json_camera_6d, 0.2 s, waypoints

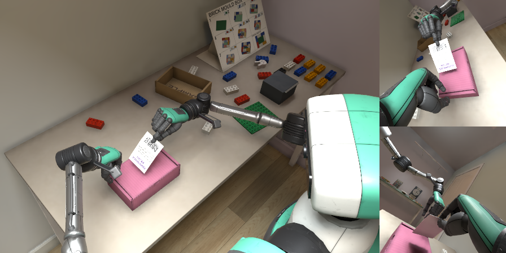R -110 42 1013, -66 75 -1, -35 -32 -88, 0, tips 15 42 123, 17 51 125, 6 45 63, -10 43 55, -22 41 50. L -230 149 958, -6 71 70, -40 63 -67, 5, tips 15 -32 124, 15 -61 125, 6 -44 75, -10 -40 66, -21 -39 59. Base. Camera 945, 5 -69 -73
{"right": {"position": [-0.110, 0.042, 1.013], "rotation": [0.661, 0.581, -0.476, -0.350, -0.322, -0.880], "gripper": 0.000, "thumb": [0.015, 0.042, 0.123], "index": [0.017, 0.051, 0.125], "middle": [0.006, 0.045, 0.063], "ring": [-0.010, 0.043, 0.055], "little": [-0.022, 0.041, 0.050]}, "left": {"position": [-0.230, 0.149, 0.958], "rotation": [0.915, 0.317, -0.248, -0.398, 0.628, -0.669], "gripper": 0.005, "thumb": [0.015, -0.032, 0.124], "index": [0.015, -0.061, 0.125], "middle": [0.006, -0.044, 0.075], "ring": [-0.010, -0.040, 0.066], "little": [-0.021, -0.039, 0.059]}, "base": [0.000, 0.000, 0.000]}

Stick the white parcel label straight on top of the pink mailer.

{"right": {"position": [-0.112, 0.045, 1.011], "rotation": [0.666, 0.572, -0.478, -0.341, -0.337, -0.878], "gripper": 0.000, "thumb": [0.021, 0.065, 0.112], "index": [0.022, 0.027, 0.111], "middle": [0.006, 0.044, 0.064], "ring": [-0.010, 0.043, 0.055], "little": [-0.022, 0.041, 0.051]}, "left": {"position": [-0.229, 0.149, 0.958], "rotation": [0.915, 0.317, -0.248, -0.399, 0.628, -0.669], "gripper": 0.006, "thumb": [0.015, -0.032, 0.125], "index": [0.015, -0.062, 0.125], "middle": [0.006, -0.043, 0.075], "ring": [-0.010, -0.041, 0.066], "little": [-0.021, -0.039, 0.059]}, "base": [0.000, 0.000, 0.000]}
